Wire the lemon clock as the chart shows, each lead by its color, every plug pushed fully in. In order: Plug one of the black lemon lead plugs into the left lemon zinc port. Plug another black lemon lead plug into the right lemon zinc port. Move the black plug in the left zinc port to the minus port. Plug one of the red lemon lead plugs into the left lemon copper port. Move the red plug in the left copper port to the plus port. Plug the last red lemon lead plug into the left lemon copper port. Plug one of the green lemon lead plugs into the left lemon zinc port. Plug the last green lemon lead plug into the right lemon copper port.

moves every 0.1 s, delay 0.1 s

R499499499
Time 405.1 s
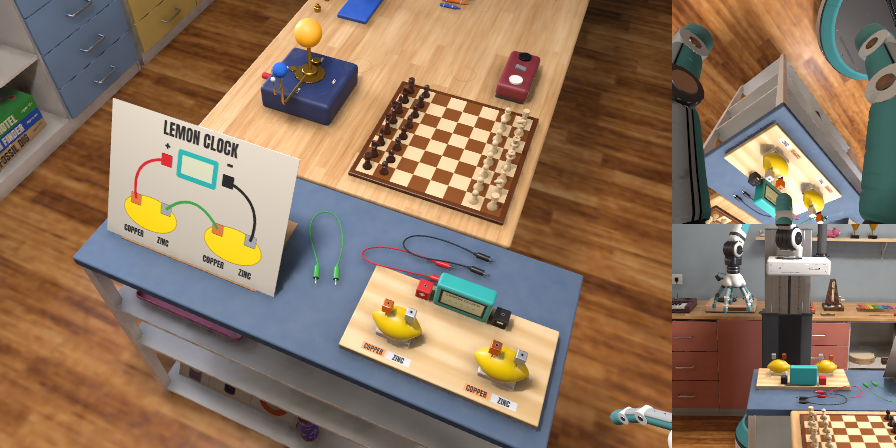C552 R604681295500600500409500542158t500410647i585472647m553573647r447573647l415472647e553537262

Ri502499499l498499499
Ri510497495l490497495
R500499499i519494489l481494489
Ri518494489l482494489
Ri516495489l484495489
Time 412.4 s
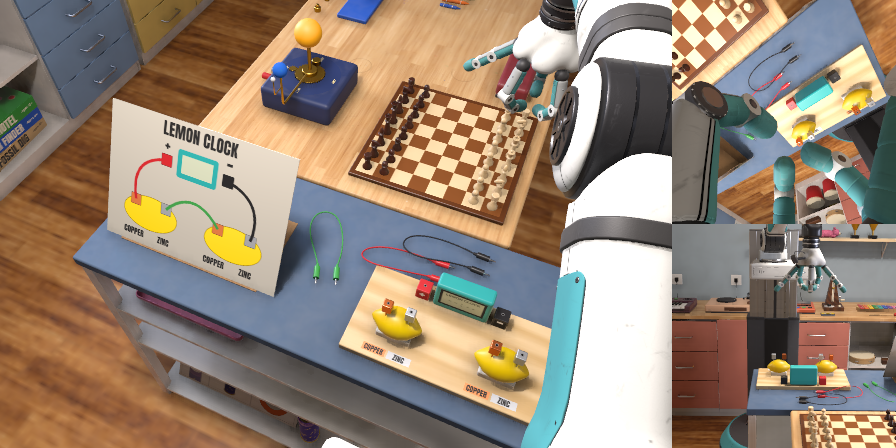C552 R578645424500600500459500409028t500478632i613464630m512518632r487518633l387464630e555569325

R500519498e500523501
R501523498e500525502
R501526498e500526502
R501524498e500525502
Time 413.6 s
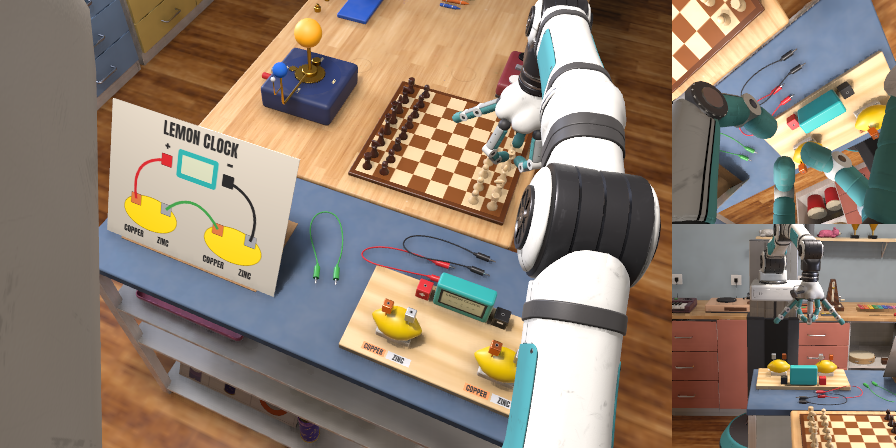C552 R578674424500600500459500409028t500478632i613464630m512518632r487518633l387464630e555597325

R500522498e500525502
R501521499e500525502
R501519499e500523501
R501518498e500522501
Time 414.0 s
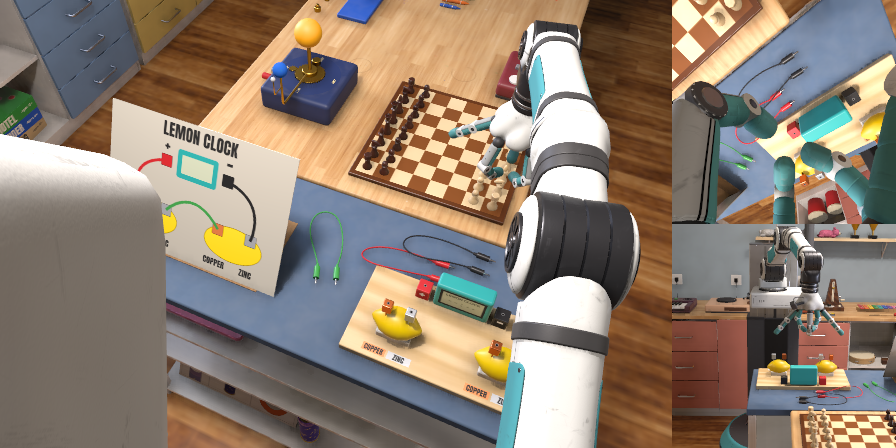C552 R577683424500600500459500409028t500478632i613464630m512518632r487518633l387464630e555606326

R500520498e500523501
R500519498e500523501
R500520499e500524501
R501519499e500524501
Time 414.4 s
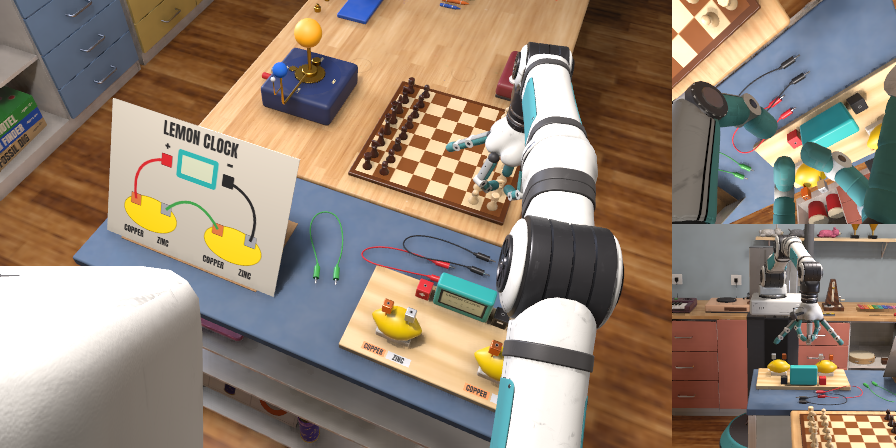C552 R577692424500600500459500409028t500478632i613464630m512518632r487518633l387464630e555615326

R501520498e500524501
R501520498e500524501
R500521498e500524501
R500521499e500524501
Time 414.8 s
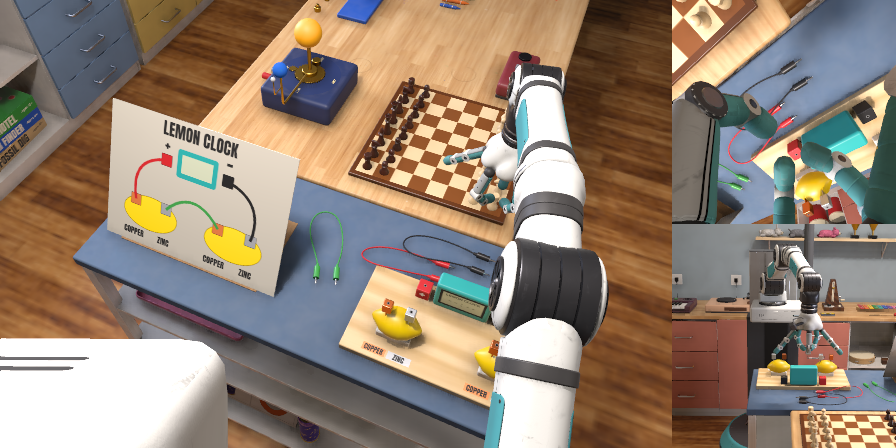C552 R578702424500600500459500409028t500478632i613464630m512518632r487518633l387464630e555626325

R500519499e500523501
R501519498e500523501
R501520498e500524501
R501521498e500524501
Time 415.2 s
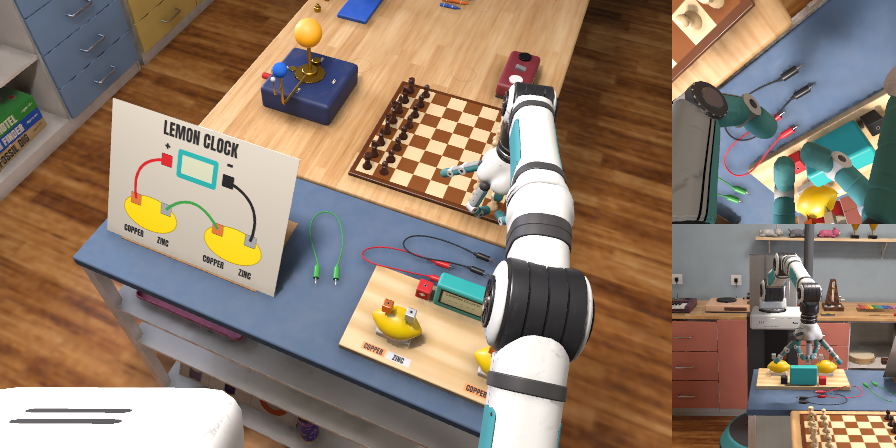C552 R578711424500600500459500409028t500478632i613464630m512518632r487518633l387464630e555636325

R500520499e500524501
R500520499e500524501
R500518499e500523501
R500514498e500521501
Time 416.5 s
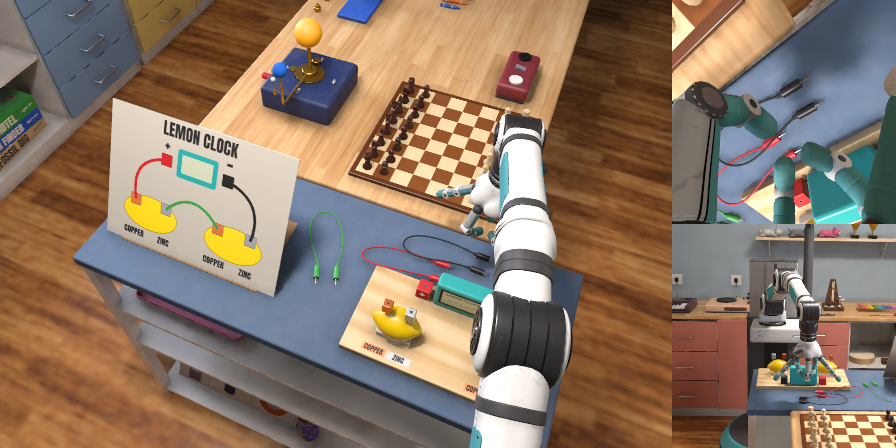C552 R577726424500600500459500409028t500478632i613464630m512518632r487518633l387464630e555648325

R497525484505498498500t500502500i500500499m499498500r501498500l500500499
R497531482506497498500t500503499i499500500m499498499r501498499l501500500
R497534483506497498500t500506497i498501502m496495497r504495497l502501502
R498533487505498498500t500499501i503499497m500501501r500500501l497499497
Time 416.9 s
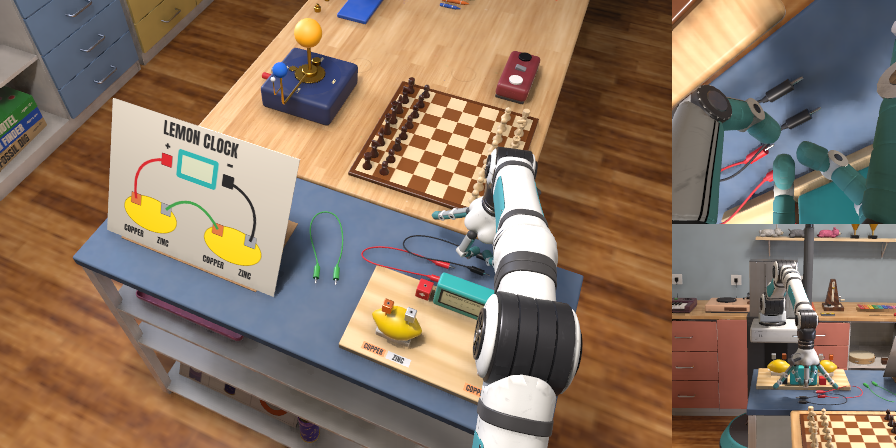C552 R576739417503600508462508408020t500482631i609464633m511515631r489515631l391464633e553639319

R499528492t500502499i502499498m499498499r502498499l498499498
R499519496t500496503i504499496m502502503r498502503l496499496
R500512498t500498502
R500506499
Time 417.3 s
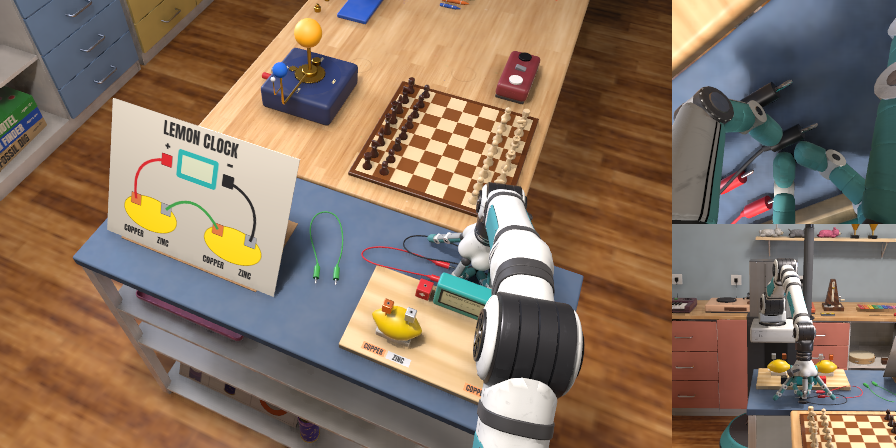C552 R575749415504599511464512408017t500484630i609464633m510513631r491513631l391464633e553639319

Ri503499498l497499498
hold
Rt500500501i503499497m499499500r501499500l497499497
Rt500504501m497496500r503496500
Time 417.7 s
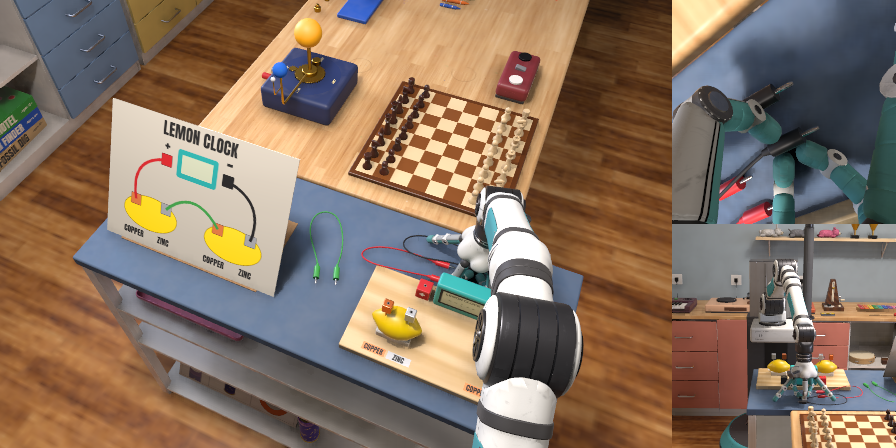C552 R575750415505599512464513408020t500483631i611464631m511514632r489514633l389464631e553640320

hold
Rt500504501m497496500r503496500
Rt500498501m500499500r503496500
Rt500502499m498497498r502498498
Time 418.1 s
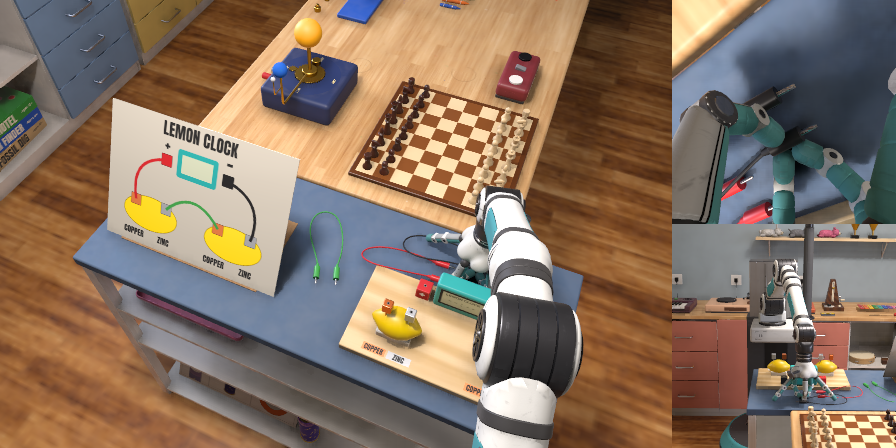C552 R575750415505599512464513408012t500487632i612464630m508512633r492511633l388464630e553640320

Rt500507494i495501504m495493493r505494493l505501504
Rt500513490i494502505m492490490r507491490l506502505
Rt500513490i494502505m492489490r507489490l506502505
Ri494502505l506502505
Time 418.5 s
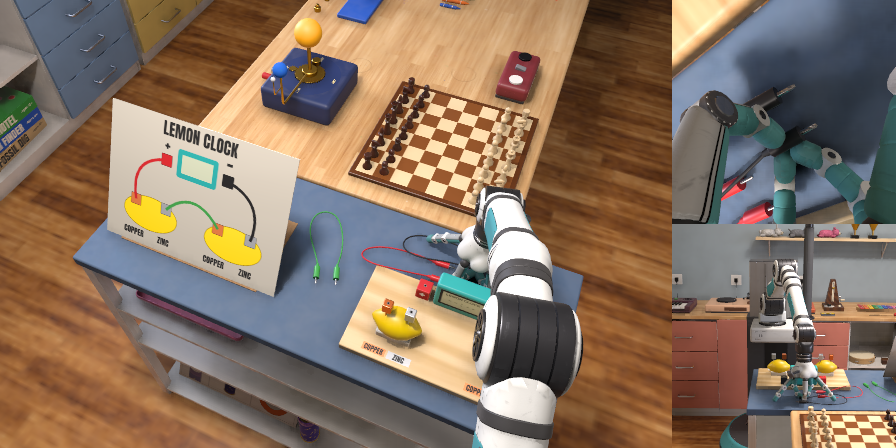C552 R575750415505599512464513408010t500487631i608465633m507511632r493511632l392465633e553640320

Ri494502505r506488490l506502505
Ri494502504l506502504
Ri494502504m493488490l506502504
R500501498i494502504l506502504
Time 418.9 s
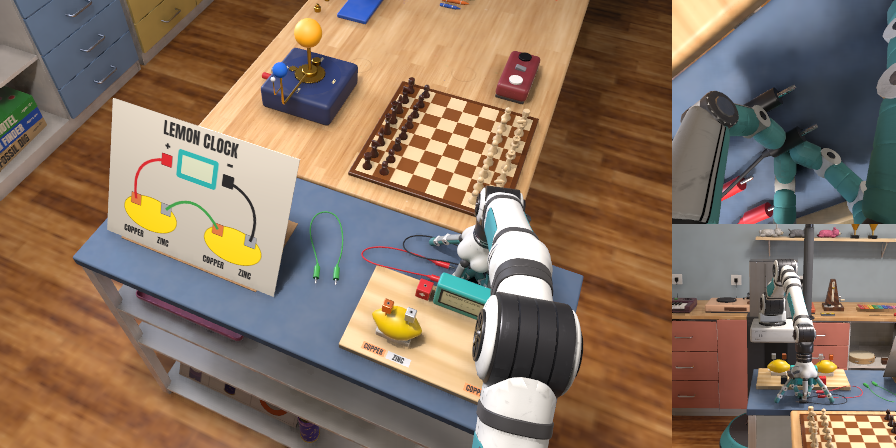C552 R575750415505599512464513408010t500488631i602467638m507511632r493511632l398467638e553640320

R500495498i493502504l507502504
R500486498
R499475498501501501500i494502504l507502504
R497465497504502501500i494502503l506502503
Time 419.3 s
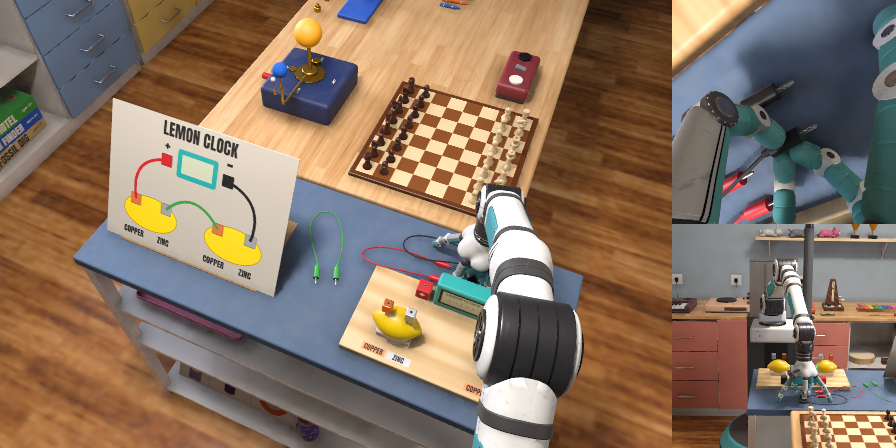C552 R575747415504599512464512408009t500488631i594469642m507511632r493510632l406469642e553637318

R494457495509505501500
R490451493515509503500i498501501m494488490
R485447491520513505500i499501500
R482444490523515506500
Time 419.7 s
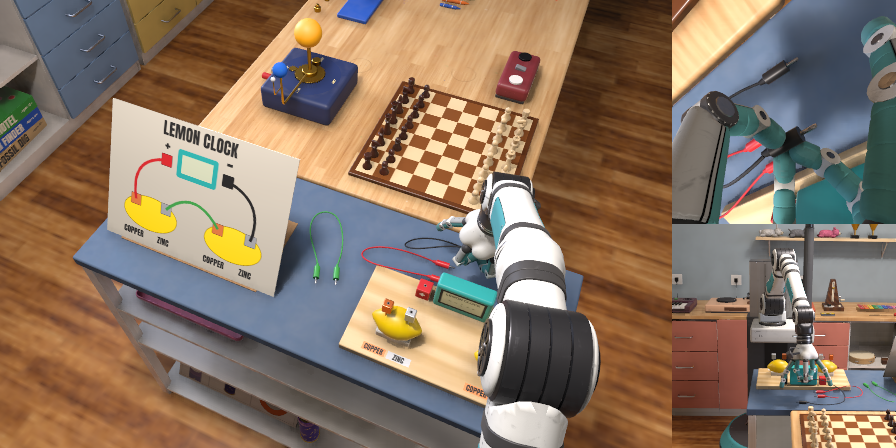C552 R572728414504596528454526415009t500488631i590471645m507511632r493510632l410471645e549622303

R481443490526517507500
R481444490529519509500
R481446490530519511500
R481446490530518512500
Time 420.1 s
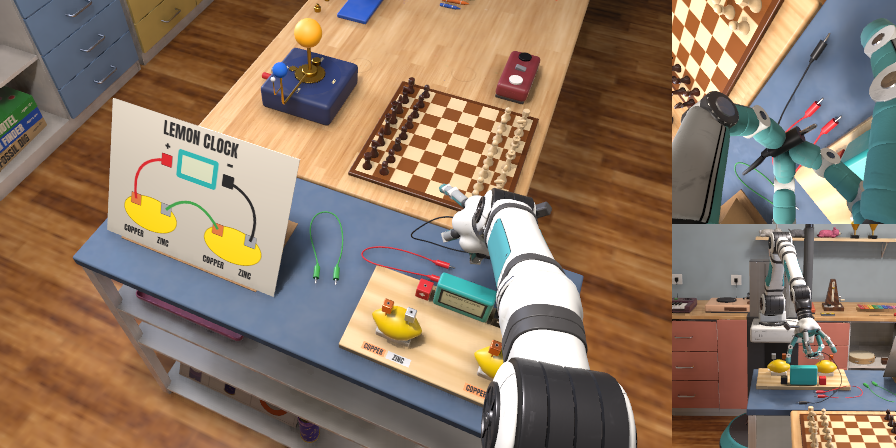C552 R564707411506581558434547441009t500488631i589472645m507510632r493510632l411471645e544610285

R482447491530516513500
R481449492530514515500
R480452493529511516500
R477457496526508515500m495488490r505488490
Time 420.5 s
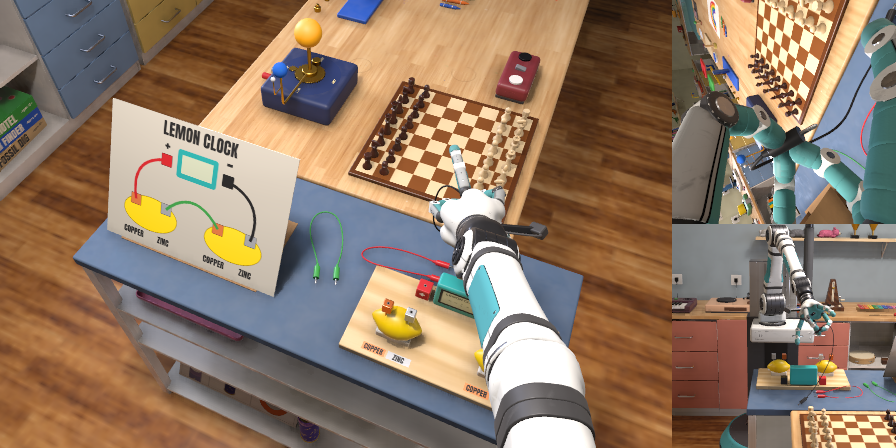C552 R555681408512545588413547487009t500488631i589472645m507510632r493510632l411471645e539604262

R474467500522505514500
R472477504518502512500
R470487507515500511500
R470494509512499510500
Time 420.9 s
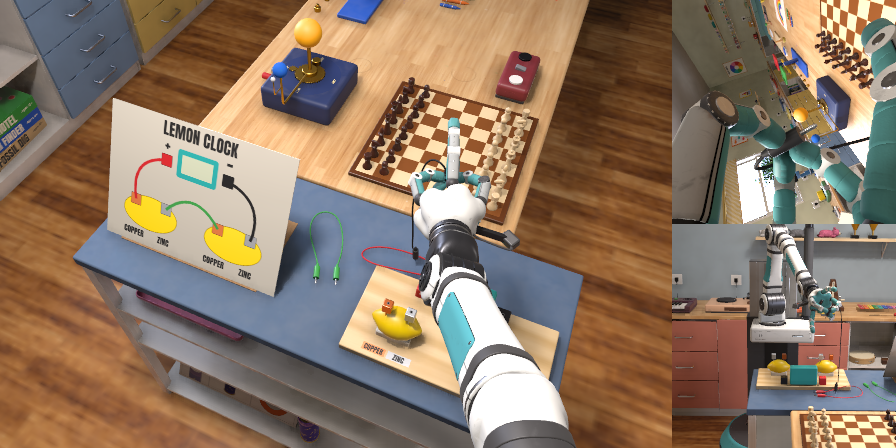C552 R545668409512521597406533504009t500488631i589472645m507510632r493510632l411471645e538604260

R469501511509499509500
R470504511508499508500
R472506511507499507500
R476506510506498506500
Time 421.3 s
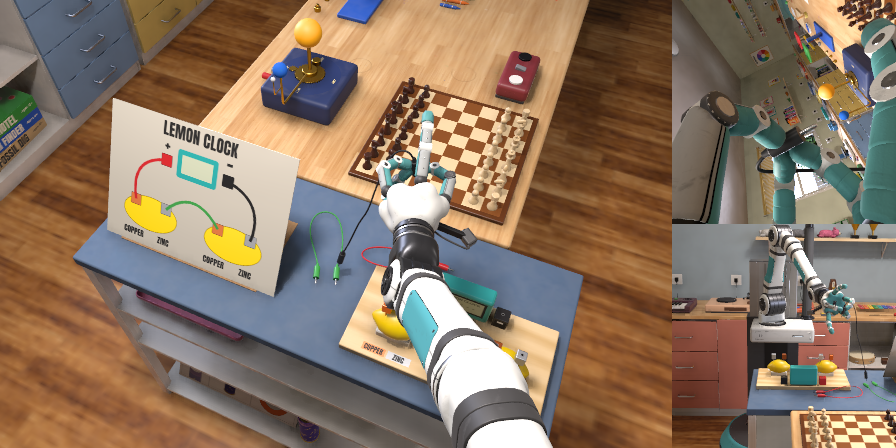C552 R532668414509508599402519508009t500488631i589472645m507510632r493510632l411471645e536605268

R480505508505498504500
R483504506503499503500
R487502504502499503500
R492501502502499502500
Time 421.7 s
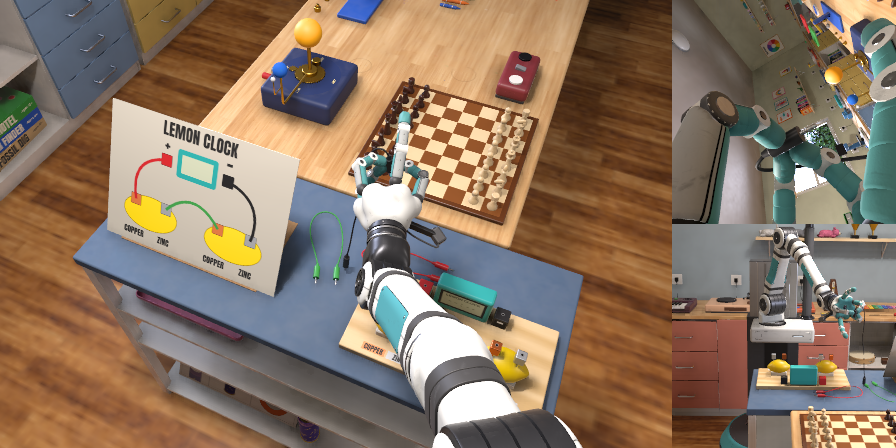C552 R522670418507502600401511507009t500488631i589472645m507510632r493510632l411471645e533607276

R497500500m496488490r504487490
R499499499
hold
hold
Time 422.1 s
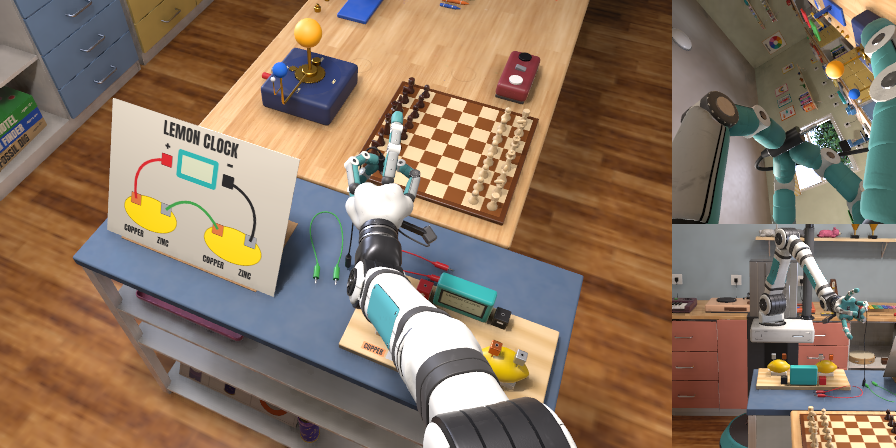C552 R520671419506500600401510506009t500488631i589472645m507510632r493510632l411471645e532608278

hold
B495502500
B487507500
B476513500
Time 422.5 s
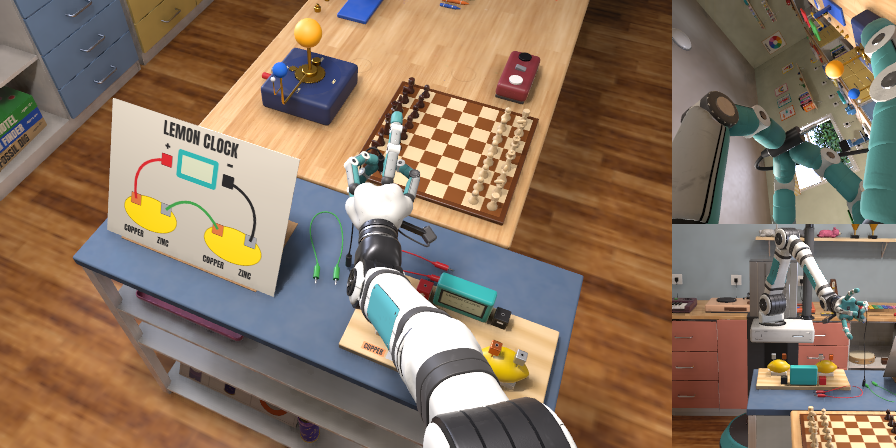C552 R519671419506500600401509506009t500488631i589472645m507510632r493510632l411471645e530608276

B466518500
B458522500
B453525500
B449527500
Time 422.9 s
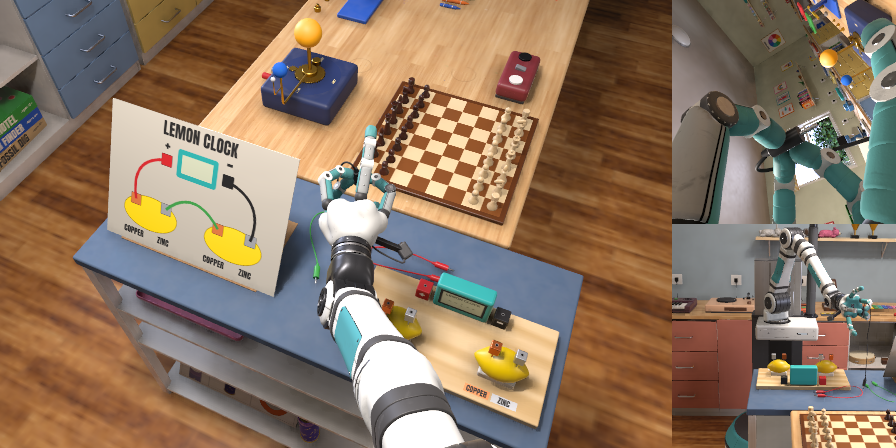C552 R505670408506500600401510506009t500488631i589472645m507510632r493510632l411471645e515608264

B447527500
B447527500
B449526501
B454524501
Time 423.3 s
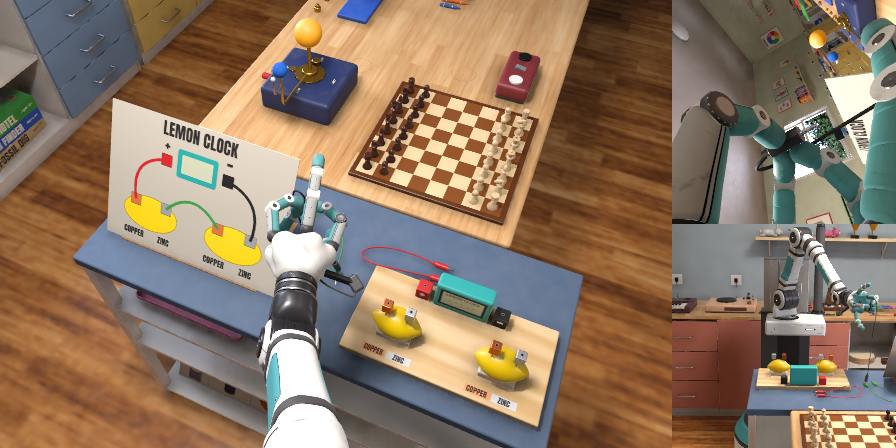C552 R487670394506500600401510506009t500488631i589472645m507510632r493510632l411471645e500608253

Rt500513489m497487490r503487490 B461521500
B469517500
B478512500
B489506500
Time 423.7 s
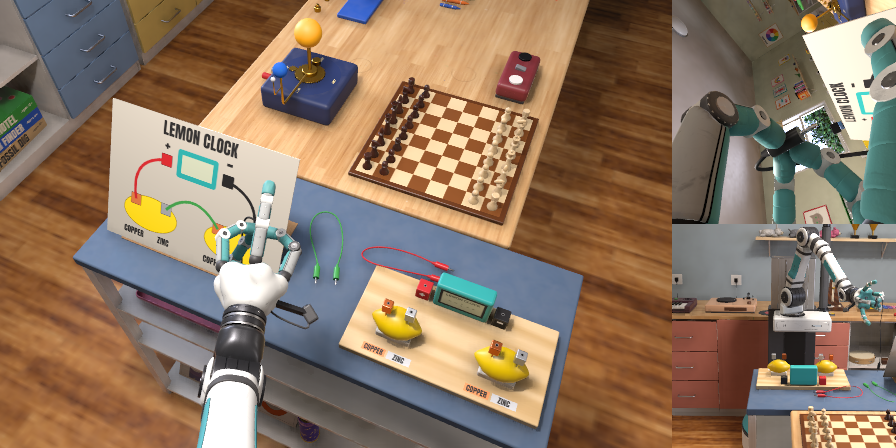C552 R471670382506500600401510506009t500488631i589472645m507510632r493510632l411471645e484608241

Rt500513490m492489490r508489490
hold
hold
hold
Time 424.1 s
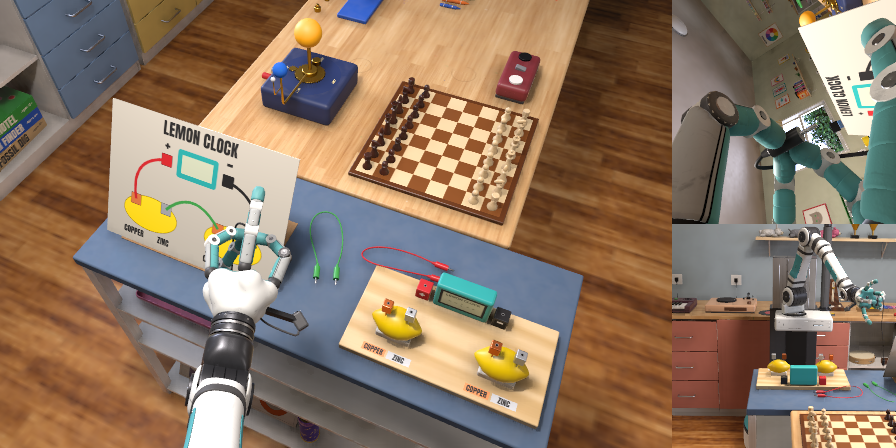C552 R470671380506500600401510506009t500488631i589472645m507511632r493510632l411471645e482608239

hold
hold
hold
R501507499
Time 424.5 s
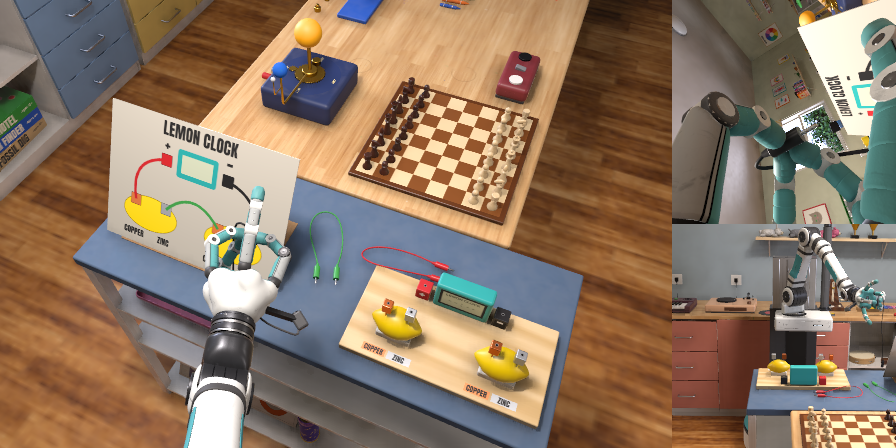C552 R469671380506500600401510506009t500488631i589472645m507511632r493510632l411471645e481608239

R502515498
R507520496
R514521493
R523520490
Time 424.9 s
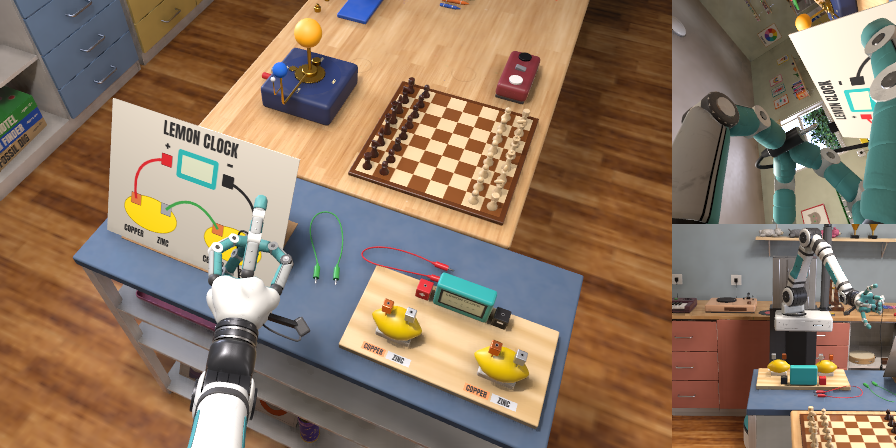C552 R470676380506500600401510506009t500488631i589472645m507511632r493510632l411471645e481609242

R531521488
R537520486
R541520484
R545520483
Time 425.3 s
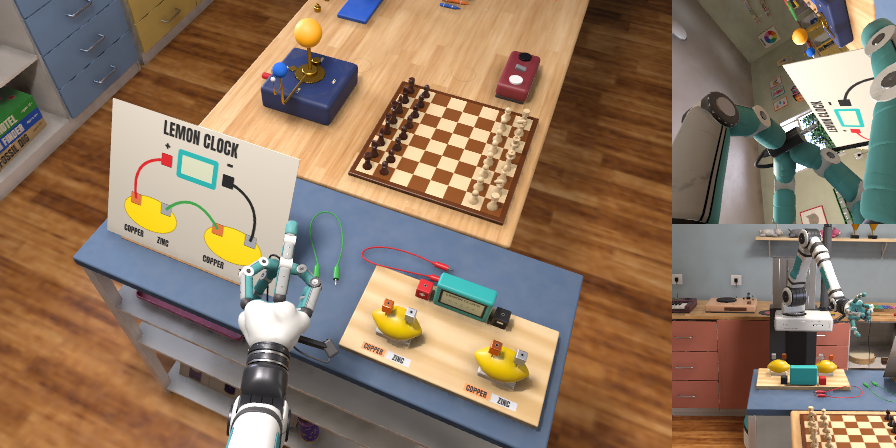C552 R482686375506500600401510506009t500488631i589472645m507511632r493510632l411471645e484610245

R548522482500501500500
R551524482
R553524483
R555526487
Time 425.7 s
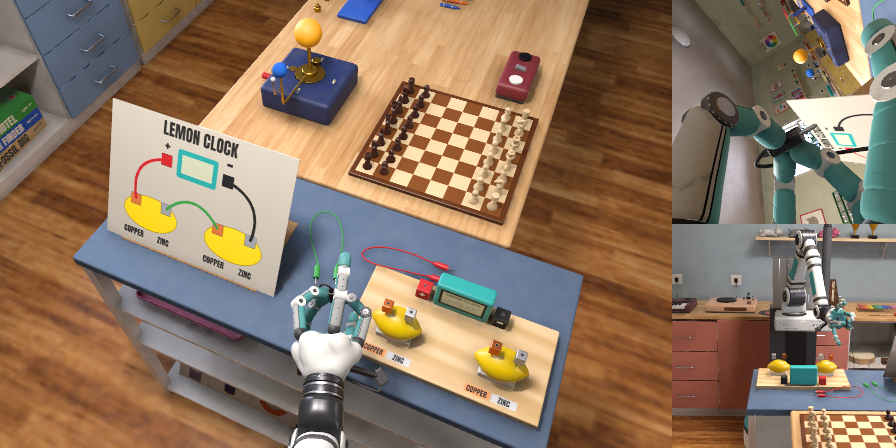C552 R502696368507500600401510506009t500488631i589472645m507511632r493510632l411471645e492611248

R556526493
R552526502
R545523509
R529516519
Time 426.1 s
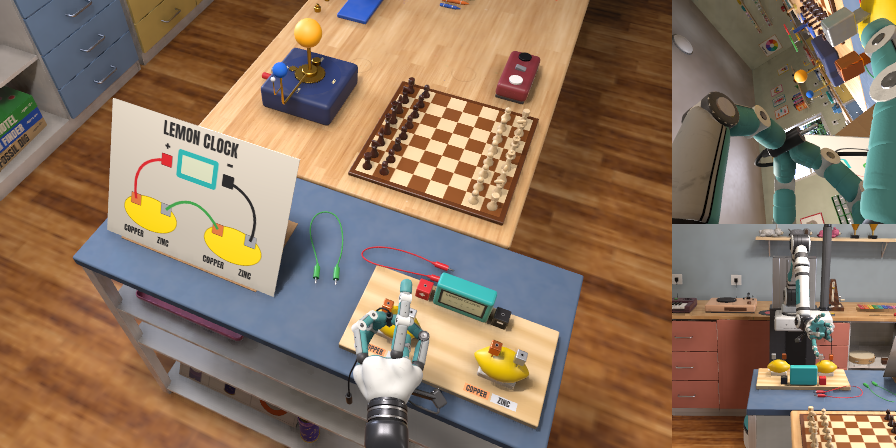C552 R526707365506500600401510506009t500488631i589472645m507511632r493510632l411471645e504618256

R515508526
R505504524
R501503517
R500501508
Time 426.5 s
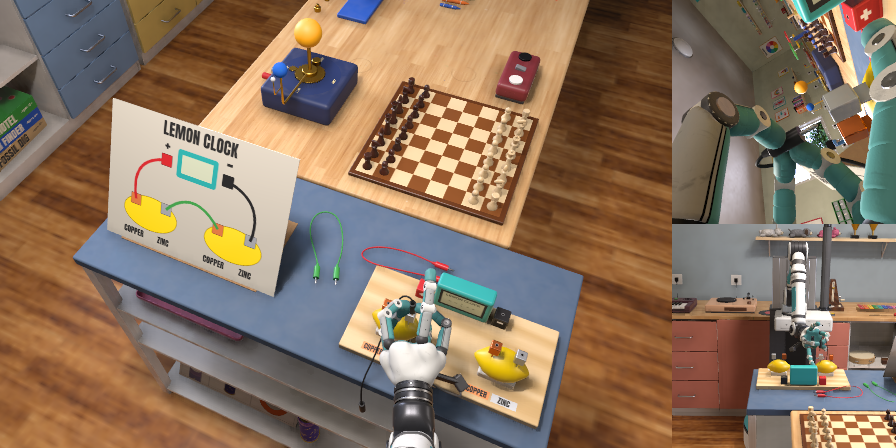C552 R534713375507500600401510506009t500488631i589472645m507511632r493510632l411471645e510626265

R500499502
hold
hold
hold
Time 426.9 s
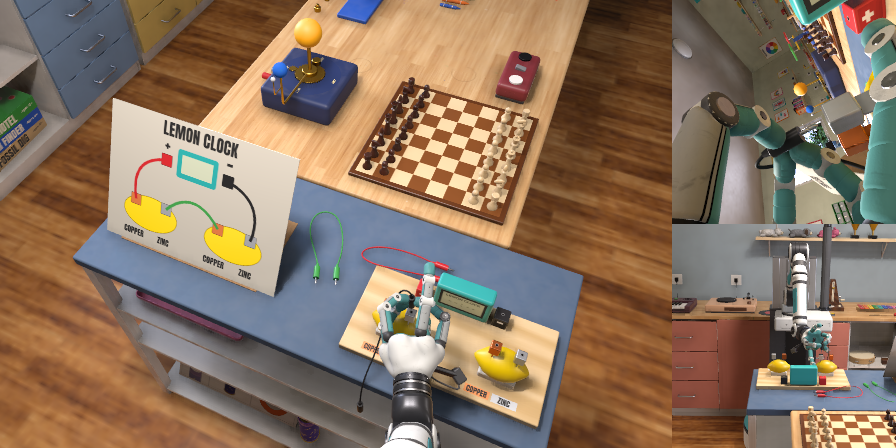C552 R534713377507500600401510507009t500488631i589472645m507511632r493510632l411471645e510626265

hold
hold
hold
R501499500
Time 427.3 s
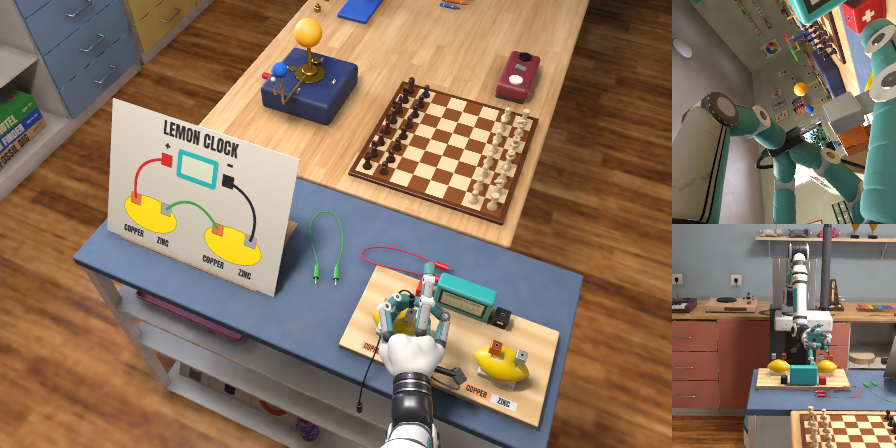C552 R534713377507500600401510507009t500488631i589472645m507511632r493510632l411471645e510626265

hold
R500499499
hold
R500497495
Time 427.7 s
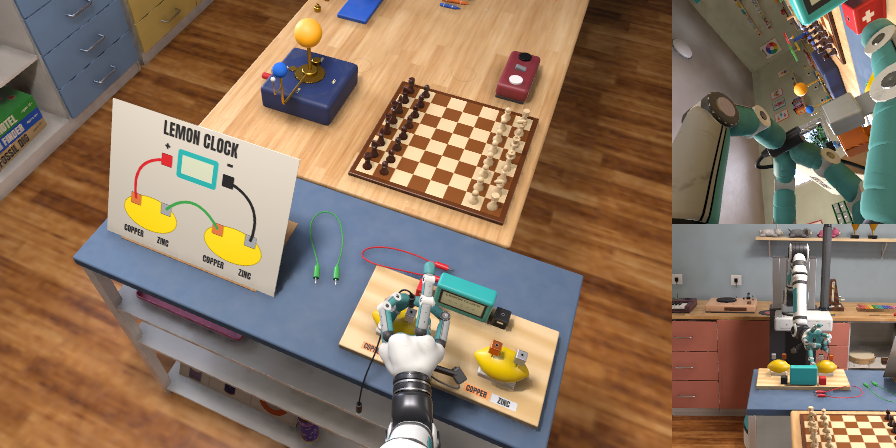C552 R534713377507500600401510507009t500488631i589472645m507511632r493510632l411471645e510626266

R500495489
R500493481
R499491474
R492488473
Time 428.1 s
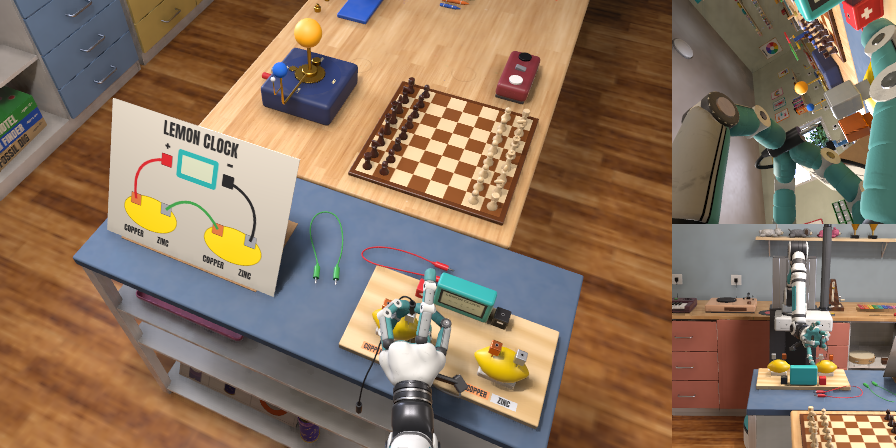C552 R534711370507500600401510507009t500488631i589472645m507511632r493510632l411471645e509622261

R479484477
R466481487
R457480499
R453481508
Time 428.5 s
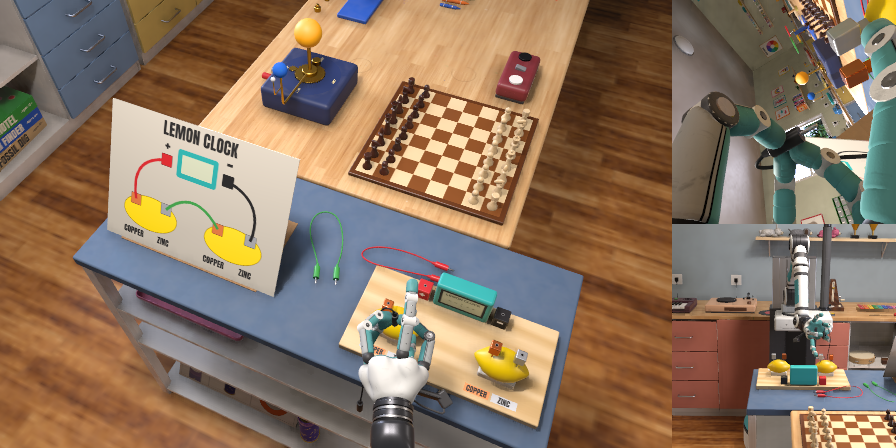C552 R523704364507500600401510507009t500488631i589472645m507511632r493510632l411471645e504617255

R452481511
R452481511
R453480512
R456477512
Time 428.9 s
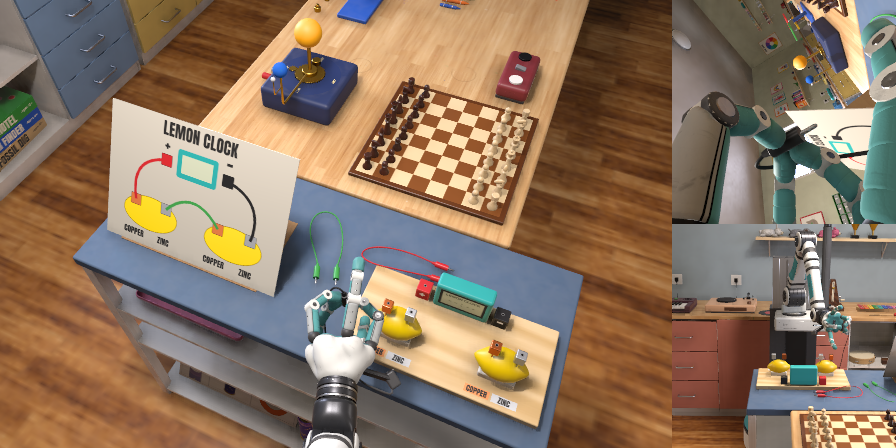C552 R500696371507500600401510507009t500488631i589472645m507511632r493510632l411471645e491612250

R461474512
R469470510
R479465509
R488464508
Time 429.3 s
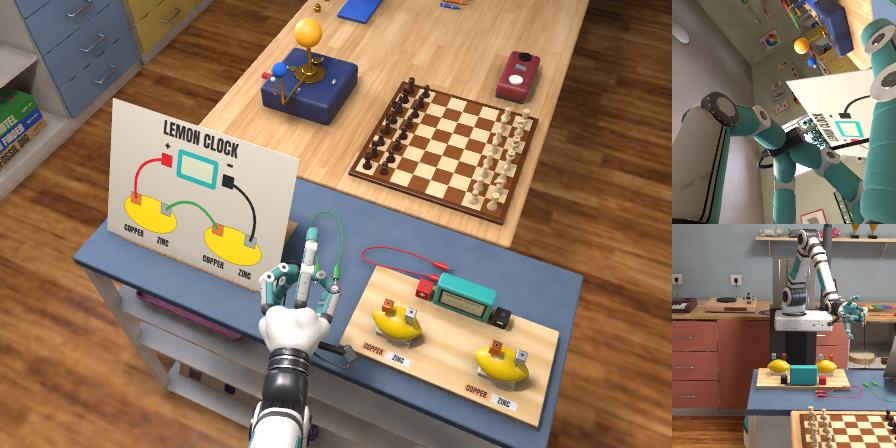C552 R487686376507500600401510507009t500488631i589472645m507511632r493510632l411471645e486610246

R496468506
R499475504
R501482502
R501488500
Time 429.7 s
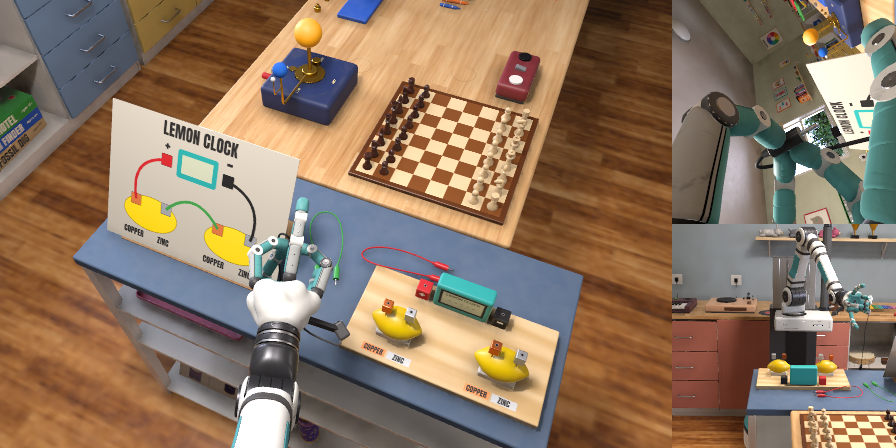C552 R485674379507500600401510507009t500488631i589472645m507511632r493510632l411471645e485608239

hold
R500498499
hold
hold
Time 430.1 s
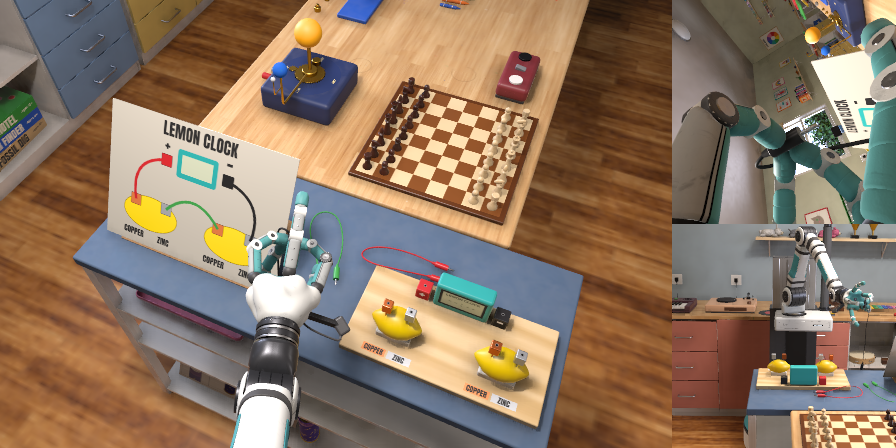C552 R485672379507500600401510507009t500488631i589472645m507511632r493510632l411471645e486607237

hold
hold
R502501500
R502503502
R503505504
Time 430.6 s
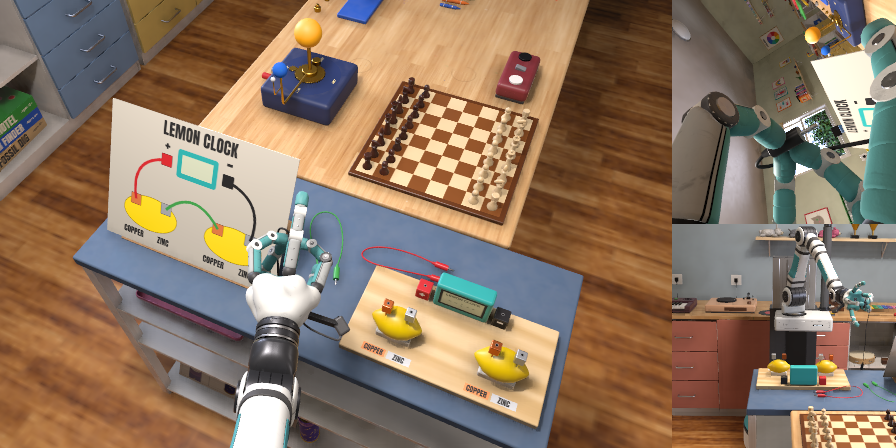C552 R485672379507500600401510507009t500488631i589472645m507511632r493510632l411471645e486607238

R503508505
R504513505
R504519505
R506524501
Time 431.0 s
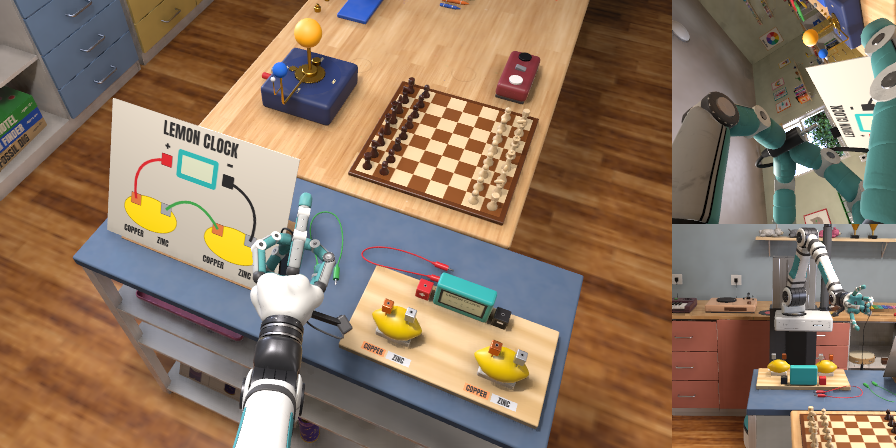C552 R486676382507500600401510507009t500488631i589472645m507511632r493510632l411471645e486609242

R509527496
R516527489
R522525485
R528523481
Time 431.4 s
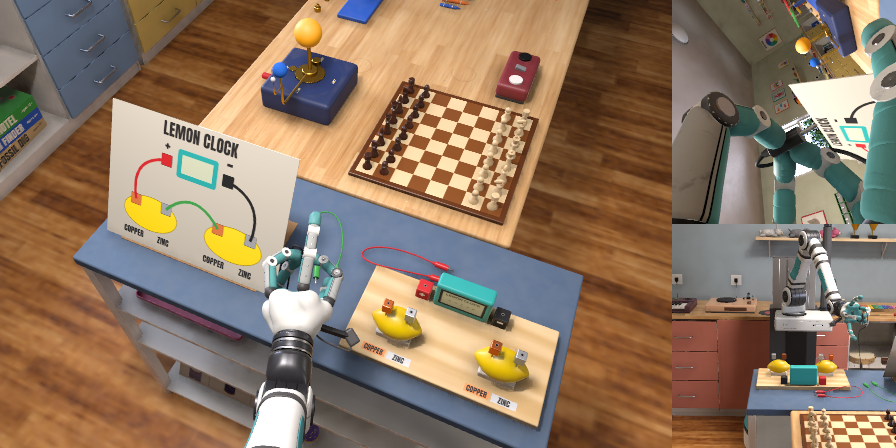C552 R490688381507500600401510507009t500488631i589472645m507511632r493510632l411471645e487612249

R531523479
R532524477
R533523477501500500500
R535521479
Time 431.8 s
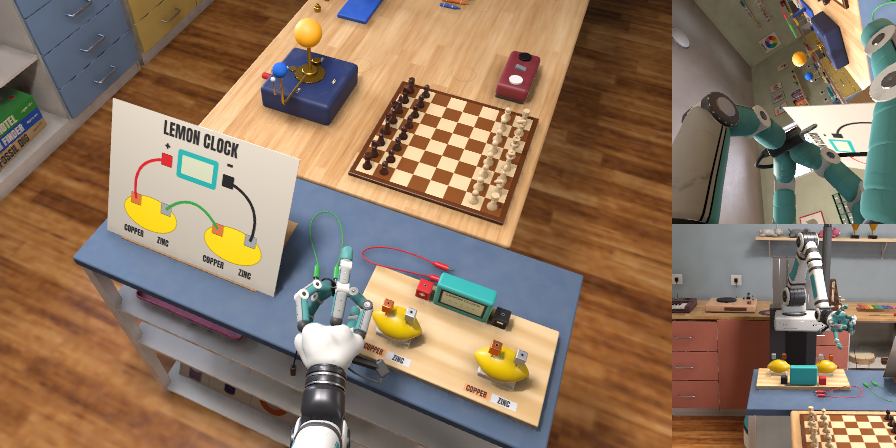C552 R502698372507500600401510507009t500488631i589472645m507511632r493510632l411471645e492614253

R538520482
R541517488
R542513495
R539510502
